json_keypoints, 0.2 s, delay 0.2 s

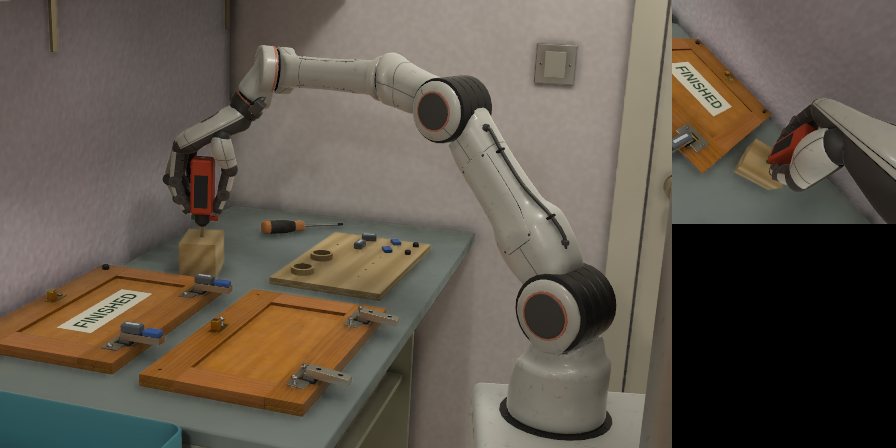R 707 -362 938, 0 0 -100, 100 5 0, 36, tips 22 38 176, 30 94 179, 6 95 178, -17 87 173, -40 90 155. Camera 274 1383 1391, 10 -96 -26, -99 -11 3
{"arm": {"points": [706.9, -362.2, 1057.8, 679.4, -363.8, 937.7, 735.1, -361.1, 937.9], "thumb": [21.7, 37.5, 176.5], "index": [29.7, 94.0, 178.6], "middle": [5.7, 95.2, 178.1], "ring": [-17.3, 87.4, 172.6], "little": [-39.5, 89.8, 155.0]}}

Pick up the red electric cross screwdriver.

{"arm": {"points": [707.3, -362.0, 1085.4, 686.9, -363.3, 965.4, 727.7, -361.3, 965.4], "thumb": [24.7, 74.0, 164.5], "index": [28.6, 69.7, 171.0], "middle": [6.3, 82.4, 173.8], "ring": [-17.3, 87.3, 172.6]}}
